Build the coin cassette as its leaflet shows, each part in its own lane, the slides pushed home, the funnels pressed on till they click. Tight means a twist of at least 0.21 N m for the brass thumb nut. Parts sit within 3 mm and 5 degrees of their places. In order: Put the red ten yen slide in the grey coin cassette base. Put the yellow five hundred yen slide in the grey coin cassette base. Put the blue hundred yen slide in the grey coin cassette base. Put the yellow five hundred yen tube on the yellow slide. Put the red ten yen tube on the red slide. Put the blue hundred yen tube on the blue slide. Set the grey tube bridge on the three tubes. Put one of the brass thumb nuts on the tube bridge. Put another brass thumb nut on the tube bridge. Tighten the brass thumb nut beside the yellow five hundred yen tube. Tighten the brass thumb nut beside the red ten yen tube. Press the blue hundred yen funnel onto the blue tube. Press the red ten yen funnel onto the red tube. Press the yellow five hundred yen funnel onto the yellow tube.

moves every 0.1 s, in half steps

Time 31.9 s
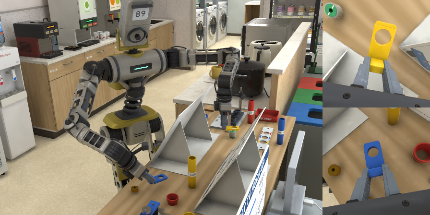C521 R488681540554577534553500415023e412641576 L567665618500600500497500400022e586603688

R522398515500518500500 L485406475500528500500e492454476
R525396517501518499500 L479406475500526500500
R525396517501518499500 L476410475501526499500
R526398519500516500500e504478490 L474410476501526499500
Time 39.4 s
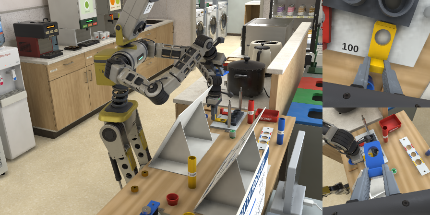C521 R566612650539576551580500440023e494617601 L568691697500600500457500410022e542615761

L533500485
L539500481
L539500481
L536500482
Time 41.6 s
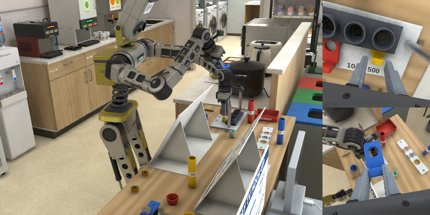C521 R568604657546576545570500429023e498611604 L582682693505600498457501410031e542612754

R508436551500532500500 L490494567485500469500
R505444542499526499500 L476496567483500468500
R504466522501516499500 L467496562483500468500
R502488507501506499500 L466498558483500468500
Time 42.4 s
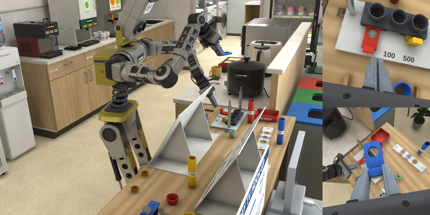C521 R569592666554576536555500417023e504602610 L574683720550583475457499410001e532612799

L508522527494500486500
L505508510
L501500501500500497500
hold
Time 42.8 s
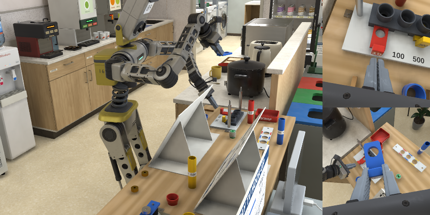C521 R569592665554576536555500417023e504602610 L575686723555579473456500410001e529615803

L500500500
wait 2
L501500499
L504500498
Le504492496
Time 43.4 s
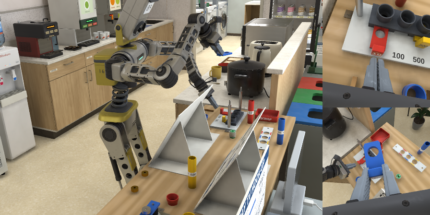C521 R569592665554576536555500417023e504602610 L575686723556579473457500410001e530615803

hold
hold
hold
L507516495
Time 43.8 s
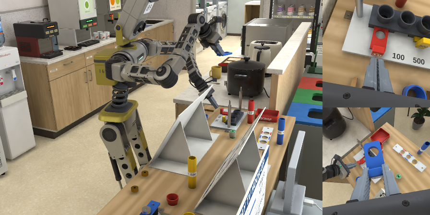C521 R569592665554576536555500417023e504602610 L576686723556579473457500410001e530614802

L515530489
L518524489
L519508491
L521500489
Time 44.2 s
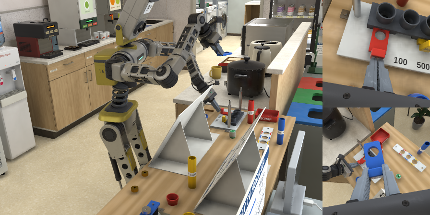C521 R569592665554576536555500417023e504602610 L579690721556579473457500410001e532617799

L524498489
L524498489
L524498489
L522500488
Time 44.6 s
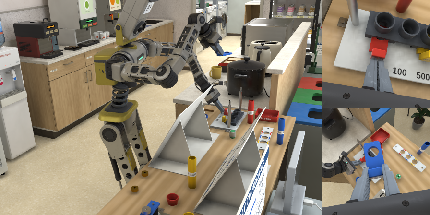C521 R569592665554576536555500417023e504602610 L584690718556579473456500410001e533617796

L524500489
L519500491
L514500494
L506500497e505492491
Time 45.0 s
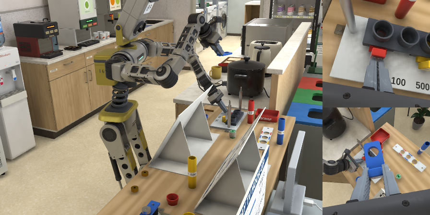C521 R569592665554576536555500417023e504602610 L588690717555579473457500410001e535617793

L504498498500500500500e504492496
hold
hold
R502530515499510501500 L493490505
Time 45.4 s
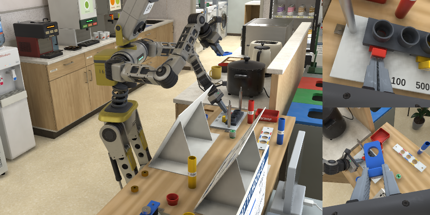C521 R569592666554576536555500417023e504602610 L588690717555579473457500410001e535616792

R504564531499522501500 L478482515
R507586542500528500500 L464476545500504500500
R506592546500530500500 L456470574501510501540
R505596551500532500500 L457470591502512504540e444466587
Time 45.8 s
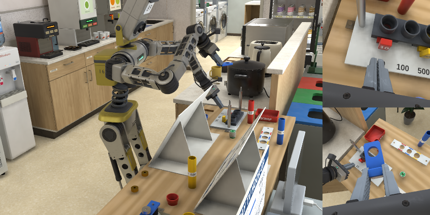C521 R570606672559577526541500409023e505610612 L583686723555579472455500411001e530613803

R505596548500532500500 L463474596502510504540e434466586
R505598548500532500500 L467474598500510503523e423472584
R505598548500532500500e516550547 L467476598500510503500e415478577
R505598548500532500500 L467476598501510501500
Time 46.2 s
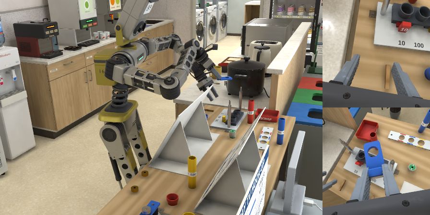C521 R571630684564577509515500401023e508620621 L574679747550580468447500415061e513606821

R503596547500532500500 L468476596503510503500
R503596547500532500500e514530556 L468474596502510504500
R502596548500532500500e516508553 L467474598500510503500
R502598548500532500500e521492557 L466474596501512501500
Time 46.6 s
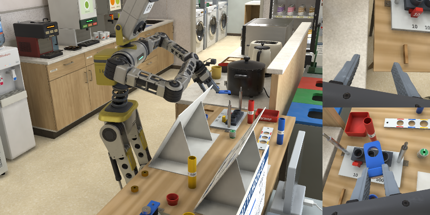C521 R572652694564577493490499400023e512626633 L567674768546581465441499419061e491606833

R502596548500532500500e521486566 L466474593501512501500
R503596547500532500500e516496577 L471476582501510501500
R502594545503532500500e509506585 L474480566501508501500
R500584541503528500500e500516579 L486490539
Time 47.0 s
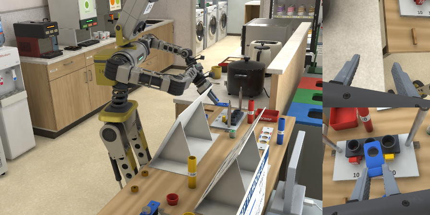C521 R573673705560577478466499406023e515625649 L560668785543582463435499424061e472609837

R500568535500522500500 L496496513501502501500
R501540520500512500500
hold
R499500499
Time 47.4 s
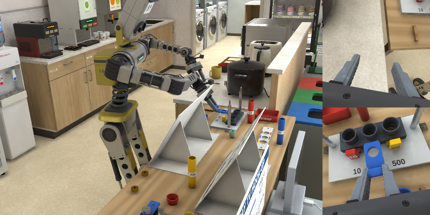C521 R573682709558576472456500410023e514629659 L559668787542582463435499424061e471609837

hold
hold
hold
L499502501
hold
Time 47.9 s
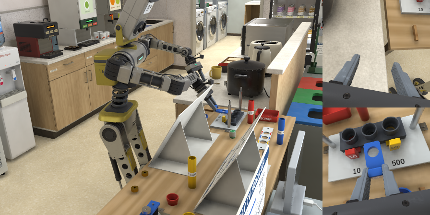C521 R573682709558577472457500410023e514629659 L559668787542583463435499424061e471609837

hold
hold
R506526500
R510548498500502500500
R508544497
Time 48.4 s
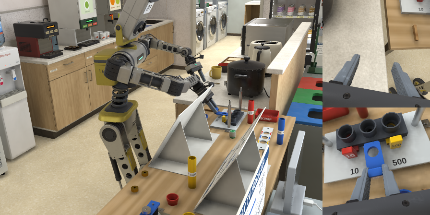C521 R574687709558577472456500410023e513631660 L559668787542583463435499424061e471609837

R508526497
R514512494
R522502488
R532502483
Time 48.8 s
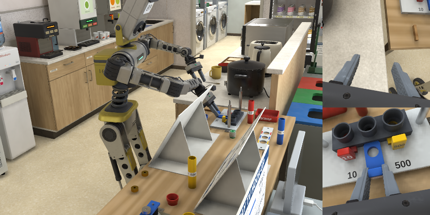C521 R577691708558576472456500410023e512632661 L559668787543582463435499424061e471609837

R537502480
R539502481
R539502481
R529502486
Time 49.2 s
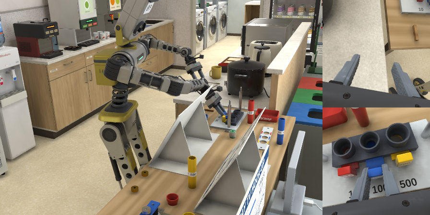C521 R585691704558576471456500410023e513631662 L559668787542582463435499424061e471609837

R519502491
R510502495
hold
hold
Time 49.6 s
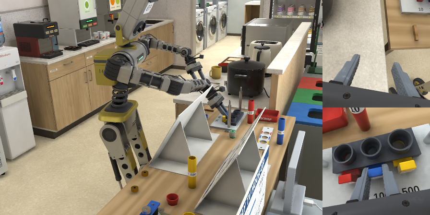C521 R587691703558577471456500410023e513631663 L559668787543582463435499424061e471609837

R503502497500500500510
R501502499500500500509
hold
hold
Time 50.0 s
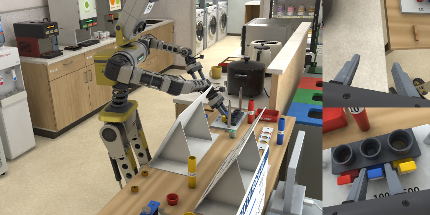C521 R588691702558576471456500410032e513631663 L559668787542582463435499424061e471609837

hold
hold
hold
R482472508
R471440514
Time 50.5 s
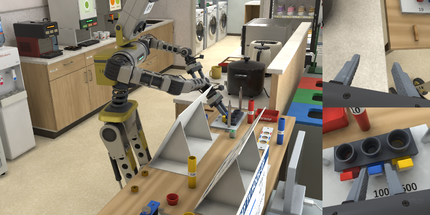C521 R585687704558577472456500410032e513630662 L559668787542582463435499424061e471609837

R482418505500498500500
R501408487500496500529
R507398469500496500500
R504392455500496500500
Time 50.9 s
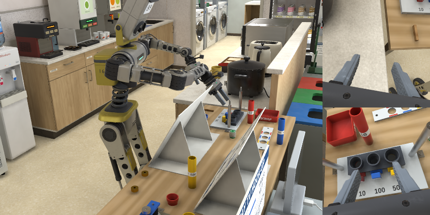C521 R584666700559576473458500409061e516621654 L559668787542582463435499424061e471609837

R499392442500496500500
R496398434500496500500
R490406423499494501500
R485414416499494501500
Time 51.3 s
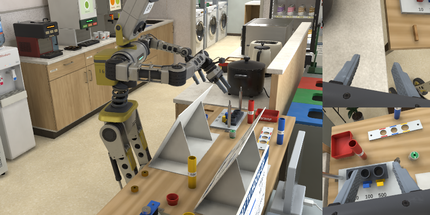C521 R583645685560576476462500407061e516610637 L559668787542582463435499424061e471609837

R481422409500496500500
R478428403500496500500
R475436398500496500500
R472442398500494500500
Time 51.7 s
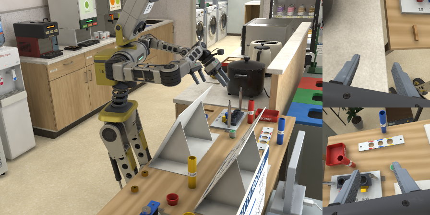C521 R578630663561576478466500406061e509603618 L559668787542582463435499424061e471609837

R469448395500494500500
R466454392499496501500
R465460391499496501500
R463464390500494500500
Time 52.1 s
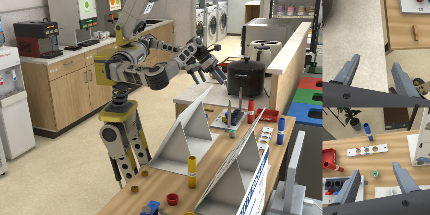C521 R570620640562576481470500405061e495601600 L559668787542582463435499424061e471609837

R460470390500494500500
R459476388500494500500
R456480389
R456484389499496501500
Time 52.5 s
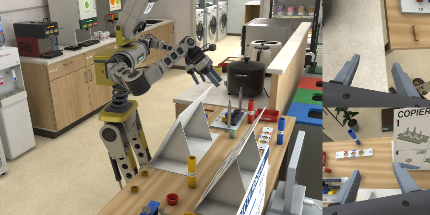C521 R561614616563576483474500404061e476601587 L559668787542582463435499424061e471609837

R455490390499494501500
R453496389500494500500
R452502387500494500500
R449508387500492500500
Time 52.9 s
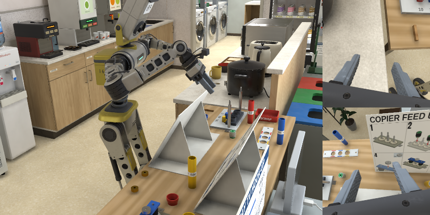C521 R551614591563576486479500402061e456603580 L559668787542582463435499424061e471609837

R448514392500492500500
R446520393500494500500
R446530396500492500500
R446540399500492500500
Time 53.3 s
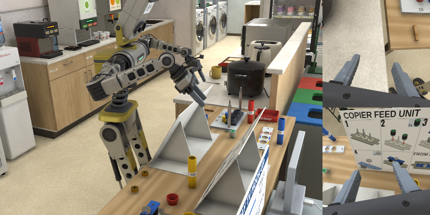C521 R539619568564576490485500401061e439604579 L559668787542582463435499424061e471609837

R447552404500492500500
R447562413500492500500
R449576423499490499500
R451588435499490499500
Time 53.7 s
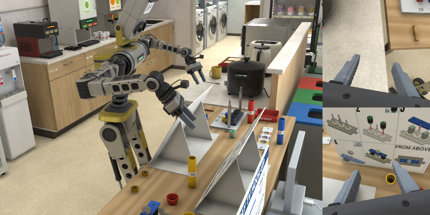C521 R528634550565576495492500400061e427603581 L559668787542582463435499424061e471609837

R457600455500490500500e473500505
R465606473500490500500e483504504
R477594490499492499500e489504500
R484572499499494499500e496502502
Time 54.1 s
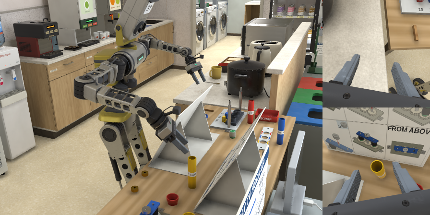C521 R521655545566575499498500400061e424603582 L559668787543582463435499424061e471609837

R493538505e500502500
R497514503
hold
hold
R518530501
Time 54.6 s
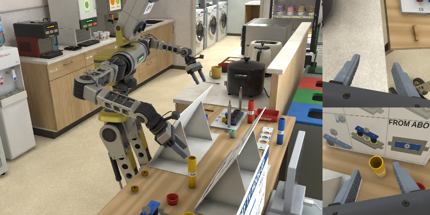C521 R521658545566575499499500400061e423603582 L559668787542582463435499424061e471609837

R535560500
R538566500
R530554500
R520538499
